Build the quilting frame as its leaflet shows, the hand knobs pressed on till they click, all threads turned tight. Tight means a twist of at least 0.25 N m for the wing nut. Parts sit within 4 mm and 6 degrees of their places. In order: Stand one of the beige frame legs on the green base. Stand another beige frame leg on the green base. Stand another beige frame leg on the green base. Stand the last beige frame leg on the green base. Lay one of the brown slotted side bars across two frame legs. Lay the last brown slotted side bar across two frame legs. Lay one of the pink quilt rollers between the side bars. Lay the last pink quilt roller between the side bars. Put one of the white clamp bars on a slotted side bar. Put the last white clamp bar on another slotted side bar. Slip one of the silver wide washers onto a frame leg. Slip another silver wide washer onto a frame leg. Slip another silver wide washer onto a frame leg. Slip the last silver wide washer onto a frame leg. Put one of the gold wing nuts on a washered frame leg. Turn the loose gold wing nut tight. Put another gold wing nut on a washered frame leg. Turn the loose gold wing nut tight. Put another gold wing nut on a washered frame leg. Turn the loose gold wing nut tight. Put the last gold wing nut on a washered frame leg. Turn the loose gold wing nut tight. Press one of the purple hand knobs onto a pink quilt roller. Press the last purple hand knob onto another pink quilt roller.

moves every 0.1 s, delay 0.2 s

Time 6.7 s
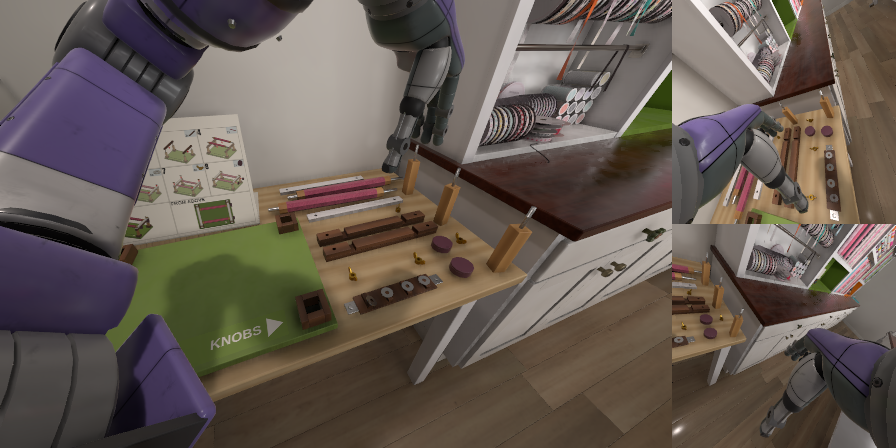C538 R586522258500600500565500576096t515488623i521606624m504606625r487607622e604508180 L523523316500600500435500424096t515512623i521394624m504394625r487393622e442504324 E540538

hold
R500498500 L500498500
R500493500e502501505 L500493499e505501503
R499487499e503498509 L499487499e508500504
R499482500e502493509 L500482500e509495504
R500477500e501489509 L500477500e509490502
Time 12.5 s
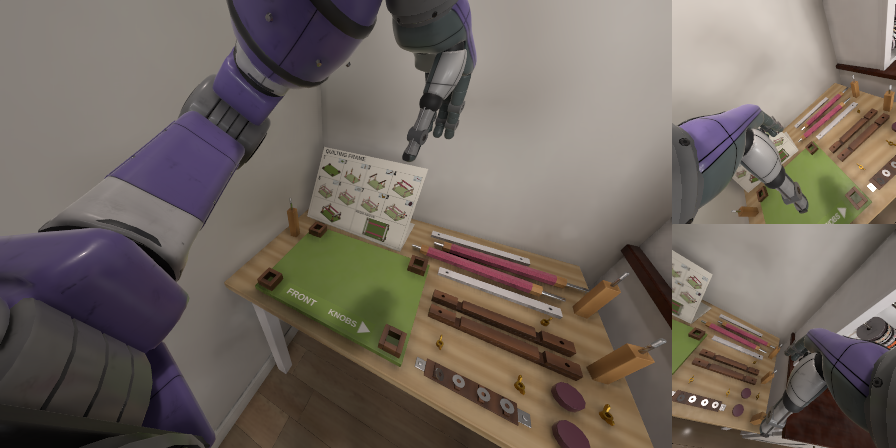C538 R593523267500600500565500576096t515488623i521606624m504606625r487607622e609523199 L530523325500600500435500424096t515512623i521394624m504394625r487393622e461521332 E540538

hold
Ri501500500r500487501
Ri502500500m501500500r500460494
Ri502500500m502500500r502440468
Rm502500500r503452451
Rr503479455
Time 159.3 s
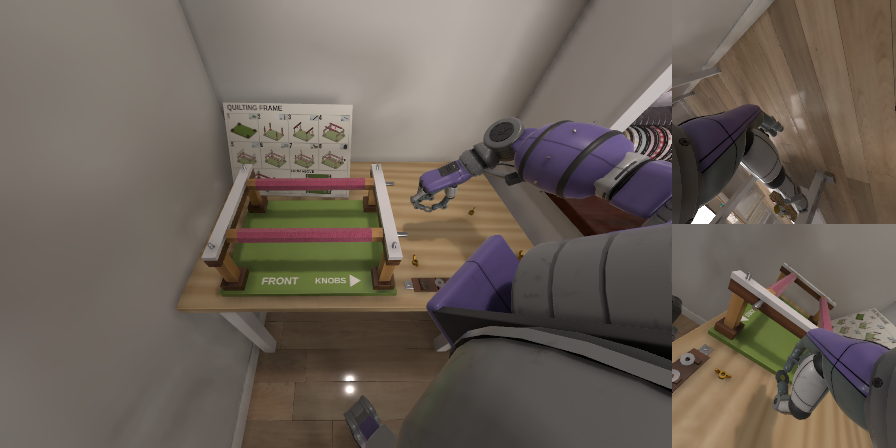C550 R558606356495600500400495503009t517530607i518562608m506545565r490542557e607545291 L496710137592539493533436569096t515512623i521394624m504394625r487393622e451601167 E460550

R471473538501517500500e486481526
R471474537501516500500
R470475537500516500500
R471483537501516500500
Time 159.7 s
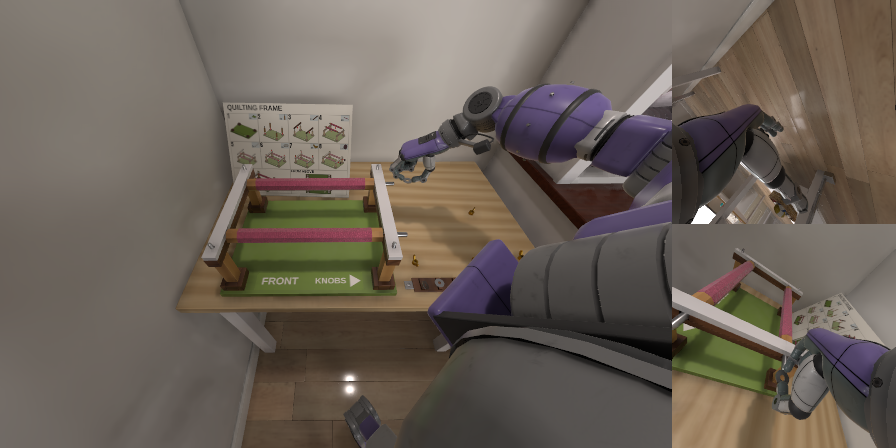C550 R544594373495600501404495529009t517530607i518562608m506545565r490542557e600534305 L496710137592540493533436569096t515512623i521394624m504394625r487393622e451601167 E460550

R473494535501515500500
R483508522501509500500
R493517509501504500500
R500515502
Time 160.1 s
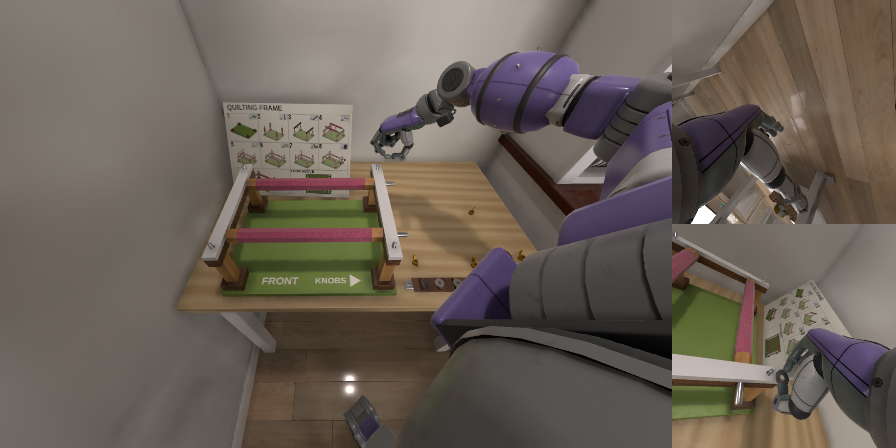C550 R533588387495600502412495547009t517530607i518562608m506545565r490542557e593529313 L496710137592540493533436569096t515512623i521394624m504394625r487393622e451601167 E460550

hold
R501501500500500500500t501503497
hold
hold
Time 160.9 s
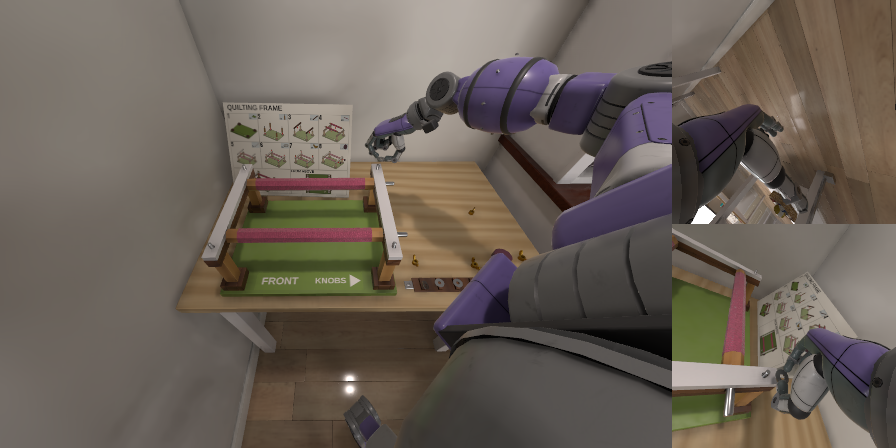C550 R532593389496600502414495550008t519530606i518563609m506545565r490542557e591529315 L496710137592540493533436569096t515512623i521394624m504394625r487393622e451601167 E460550

R498501494502500501500
R497500494502500501500
R497500495502500501500
R497500495502500501500
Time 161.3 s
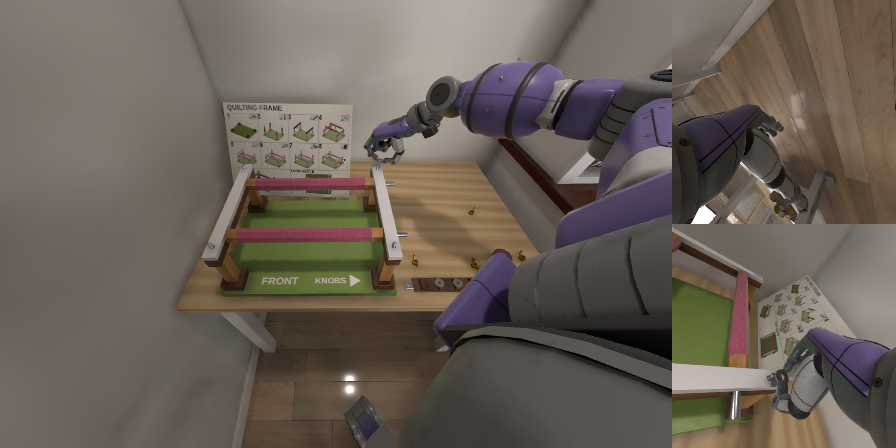C550 R530593387494600506414492550008t519531606i518563609m506545565r490542557e593530314 L496710137592540493533436569096t515512623i521394624m504394625r487393622e451601167 E460550

R497501495502500501500
R499502497501500501500
R500503499
R500503500
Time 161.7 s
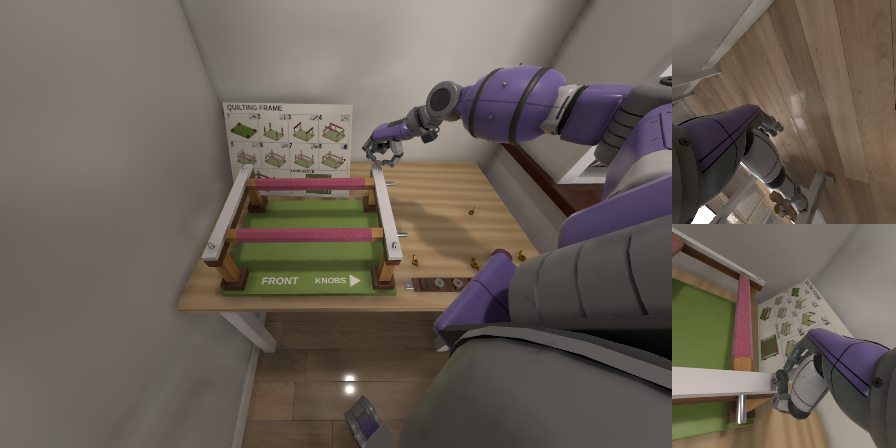C550 R529594385493599508414490550008t519531606i518563609m506545565r490542557e595531312 L496710137592540493533436569096t515512623i521394624m504394625r487393622e451601167 E460550

R500502500
R500502500t499502499i501494497
R500503500
R500504500
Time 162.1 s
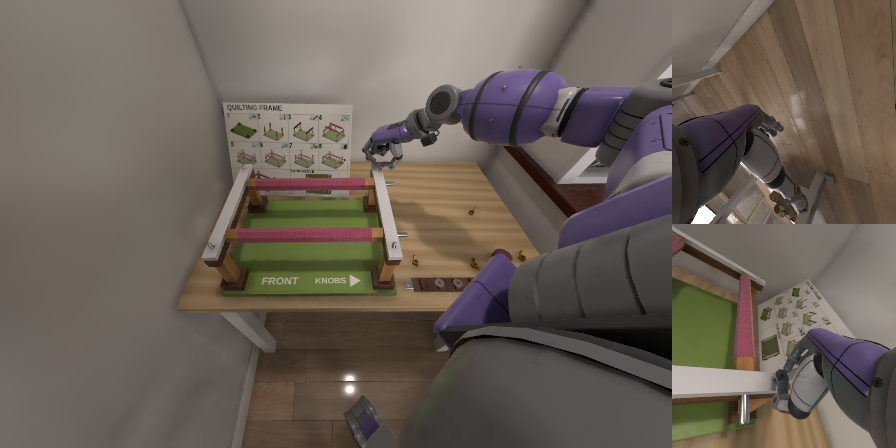C550 R529595385493599509414489550008t519531606i518563609m506545565r490542557e595531312 L496710137592540493533436569096t515512623i521394624m504394625r487393622e451601167 E460550

R500504500
R500504500
R500505500
R500505500
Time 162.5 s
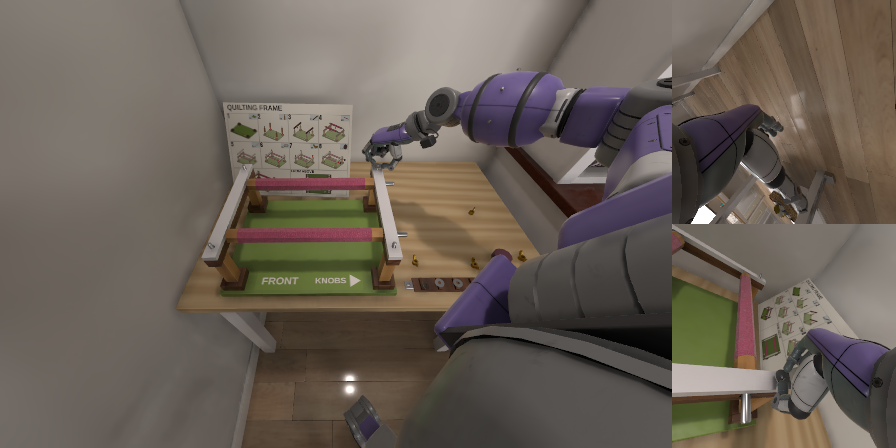C550 R529596385493599509414489550008t518530606i518563609m506545565r490542557e594531312 L496710137592540493533436569096t515512623i521394624m504394625r487393622e451601167 E460550

R500504500
hold
hold
hold
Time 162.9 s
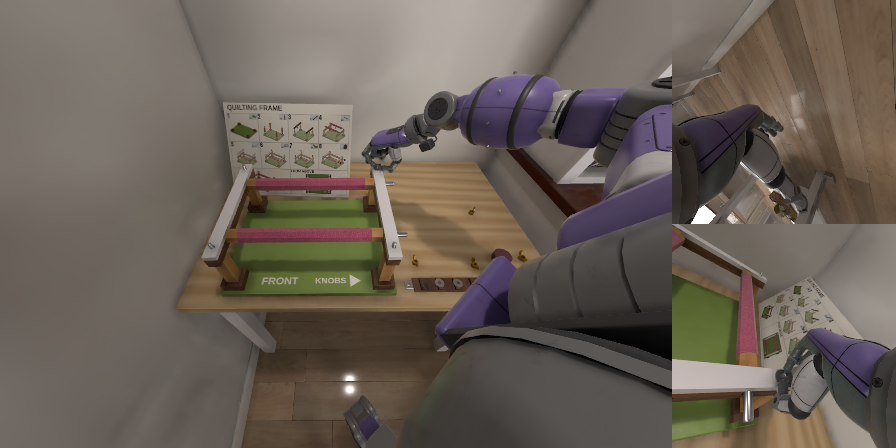C550 R529598385493599509414489550008t518530606i518563609m506545565r490542557e594531312 L496710137592540493533436569096t515512623i521394624m504394625r487393622e451601167 E460550

R500499500t500501500i501497499
R500498500t500499500i500501500
R500496500
R500486500t500498500i499502500
R501474499t500497500i500504500m500500501r500500501
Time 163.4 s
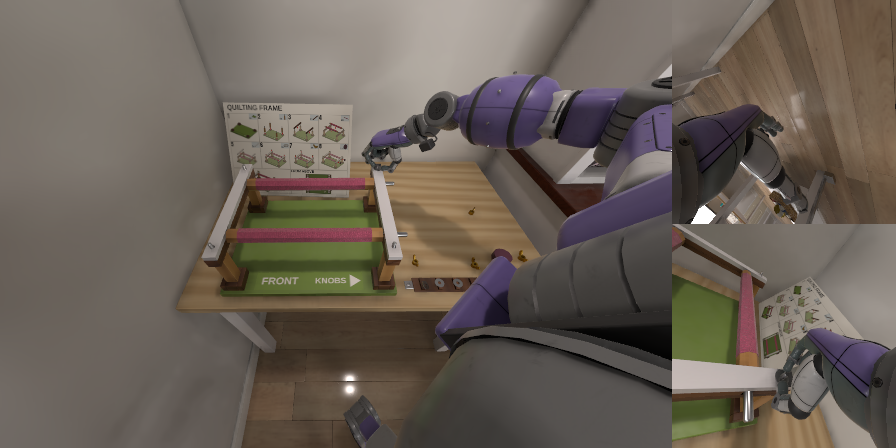C550 R529597385493599509414489550009t518530607i518563609m506545565r490542557e594531312 L496710137592540493533436569096t515512623i521394624m504394625r487393622e451601167 E460550

R505467494t499492501i499508499m500499505r500499505
R511471486499499499500t499494501m500500506r500498506
R519491476t499497499m500500506r500498506
R525514468m500500504r500499504
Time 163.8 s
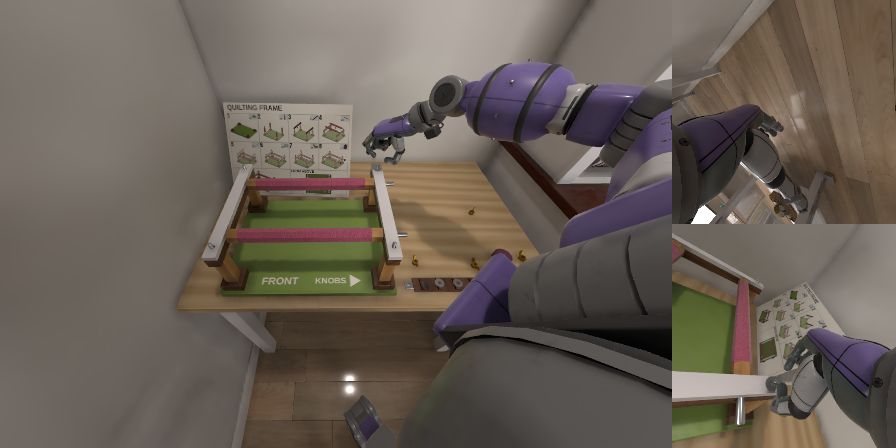C550 R530589384493599509414489550015t518526607i517568609m506544567r490542559e597531310 L496710137592540493533436569096t515512623i521394624m504394625r487393622e451601167 E460550

R528527464498499500500m500499503r500500503e522517465
R529529463
R528528464t500500501m500500501
R528528463499499499500
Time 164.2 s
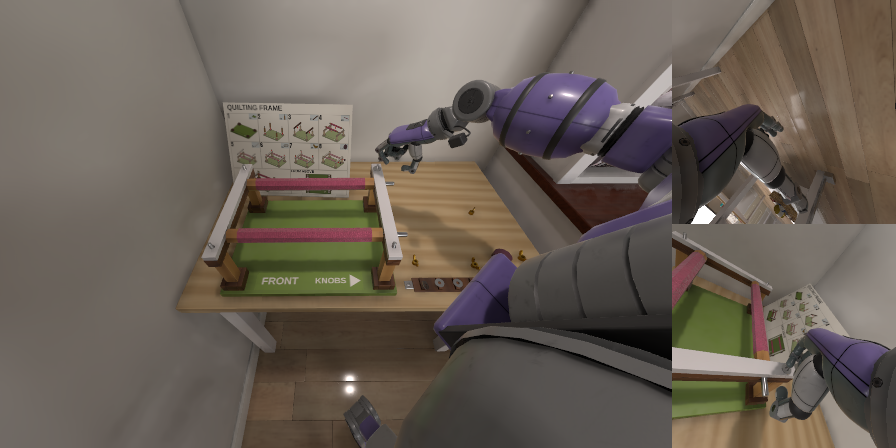C550 R539591372493600507413491549020t517523606i517572608m506544573r490540565e605536298 L496710137592540493533436569096t515512623i521394624m504394625r487393622e451601167 E460550

R528528463e513511462
R528529463498499499500e511512461
R528529464
R529529463
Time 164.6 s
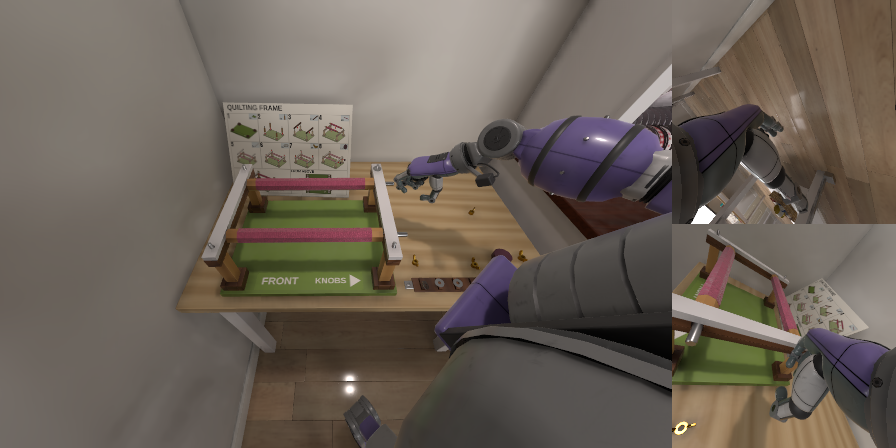C550 R552604355494600506413492548020t517523607i517572608m506544574r490540566e613542278 L496710137592540493533436569096t515512623i521394624m504394625r487393622e451601167 E460550

R529528463499499500500
R529528463e502510461
R528528464498500499500
R528529464498500499500e501499471
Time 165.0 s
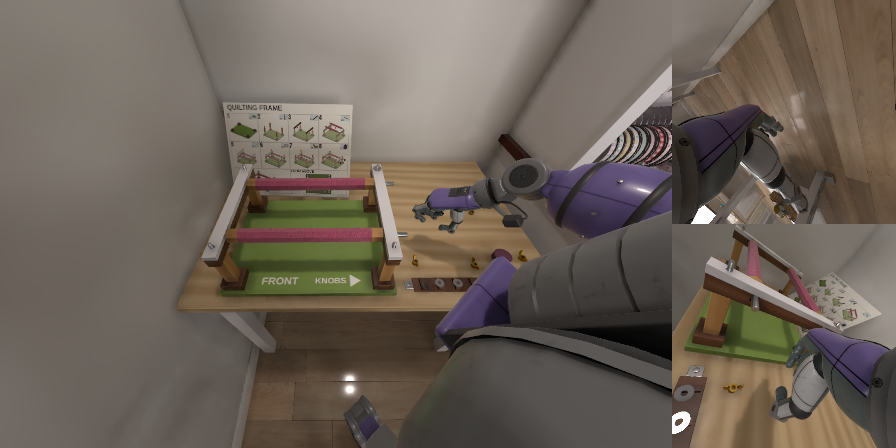C550 R564615339494600505412493547020t517523607i517572608m506544574r490540566e615546262 L496710137592540493533436569096t515512623i521394624m504394625r487393622e451601167 E460550

R527528464e502489479
R526525467499499500500e502486485
R521520474e502489491
R515515481e501493494
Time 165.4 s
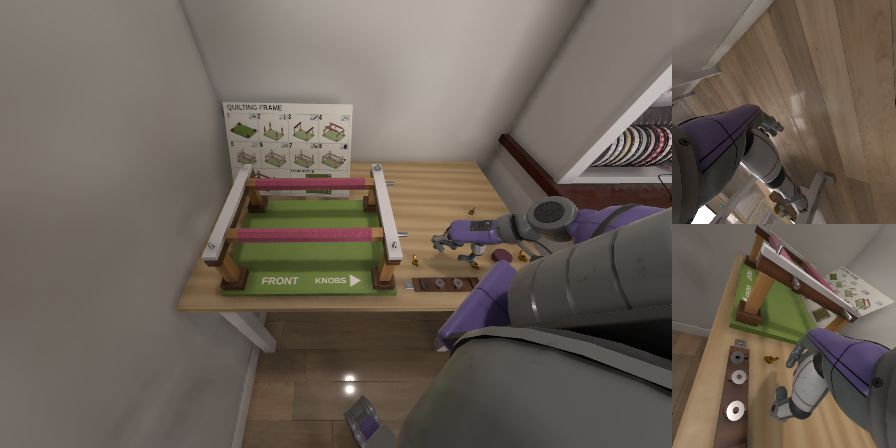C550 R574626326495600503412494547020t517523607i517572608m506544574r490540566e615545253 L496710137592540492533436569096t515512623i521394624m504394625r487393622e451600167 E460550

R508507491
R503503497
R500500500
hold
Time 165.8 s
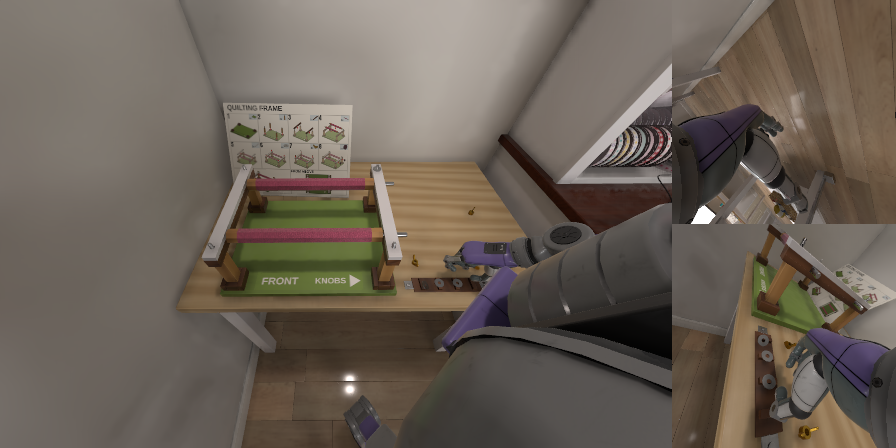C550 R581632318495600503412494547020t517523607i517572608m506544574r490540566e615542250 L496710137592540493533436569096t515512623i521394624m504394625r487393622e451601168 E460550

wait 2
R497505498500500499500t500498500i500501500
R495511496
R495514496
R496514497
